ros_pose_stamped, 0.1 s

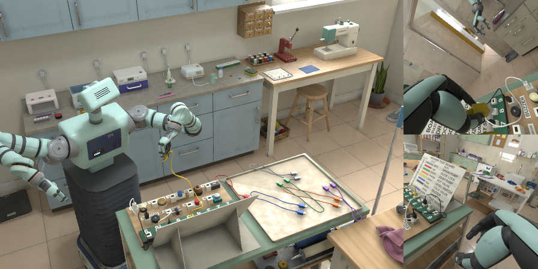R 431 -334 245, 0 50 -86, 100 0 0, 16, tips 12 20 104, 13 59 105, 6 36 62. L 524 99 289, 17 -15 -97, -27 94 -19, 6, tips 14 -27 104, 13 -52 105, 5 -38 53. Base. Camera 1722 -656 1320, -65 52 -55, 64 77 -2
right_pose: {position: {x: 0.4306, y: -0.3344, z: 0.2451}, orientation: {x: -0.684, y: -0.682, z: -0.186, w: 0.183}}
right_gripper: {position: 0.0157}
right_thumb: {thumb_x: 0.0125, thumb_y: 0.0197, thumb_z: 0.1041}
right_index: {index_x: 0.0129, index_y: 0.0594, index_z: 0.1054}
right_middle: {middle_x: 0.0057, middle_y: 0.0365, middle_z: 0.0620}
left_pose: {position: {x: 0.5244, y: 0.0988, z: 0.2894}, orientation: {x: -0.142, y: 0.983, z: -0.088, w: 0.075}}
left_gripper: {position: 0.0059}
left_thumb: {thumb_x: 0.0137, thumb_y: -0.0267, thumb_z: 0.1041}
left_index: {index_x: 0.0133, index_y: -0.0524, index_z: 0.1051}
left_middle: {middle_x: 0.0051, middle_y: -0.0380, middle_z: 0.0528}
base: {forward: 0.0000, left: 0.0000, turn_left: 0.000}

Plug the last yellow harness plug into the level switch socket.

right_pose: {position: {x: 0.4306, y: -0.3343, z: 0.2449}, orientation: {x: -0.684, y: -0.682, z: -0.185, w: 0.183}}
right_thumb: {thumb_x: 0.0126, thumb_y: 0.0196, thumb_z: 0.1040}
right_index: {index_x: 0.0122, index_y: 0.0599, index_z: 0.1058}
right_middle: {middle_x: 0.0057, middle_y: 0.0365, middle_z: 0.0621}
left_pose: {position: {x: 0.5149, y: 0.0719, z: 0.2382}, orientation: {x: -0.043, y: 0.989, z: -0.099, w: 0.105}}
left_gripper: {position: 0.0000}
left_thumb: {thumb_x: 0.0146, thumb_y: -0.0365, thumb_z: 0.1011}
left_index: {index_x: 0.0143, index_y: -0.0424, index_z: 0.1022}
left_middle: {middle_x: 0.0051, middle_y: -0.0381, middle_z: 0.0531}
base: {forward: 0.0000, left: 0.0001, turn_left: 0.000}
